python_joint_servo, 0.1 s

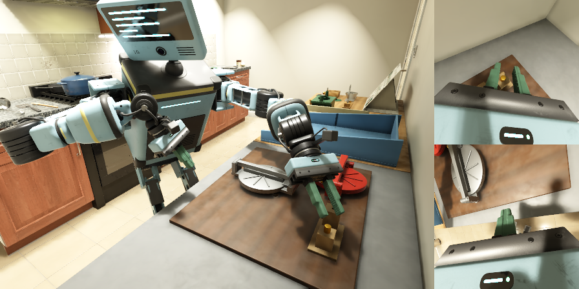R joints 116 52 -73 126 89 -73 -124, 460 -123 114, 25 44 -86, 38 -86 -34, 0. L joints 119 4 -86 40 -114 39 -156, 830 20 116, 77 -30 -57, -37 -93 -1, 27. Torso joints 361. Base. Camera 1063 -402 452, -78 49 -39, 54 84 -3
right.servo_j([2.030, 0.906, -1.280, 2.203, 1.548, -1.266, -2.170])
right.gripper.move(0.000)
left.servo_j([2.078, 0.063, -1.496, 0.707, -1.992, 0.678, -2.718])
left.gripper.move(0.027)
torso.move(0.361)
base.move(0.000, 0.000, 0.000)

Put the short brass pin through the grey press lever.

left.servo_j([2.071, 0.062, -1.498, 0.705, -1.998, 0.670, -2.712])
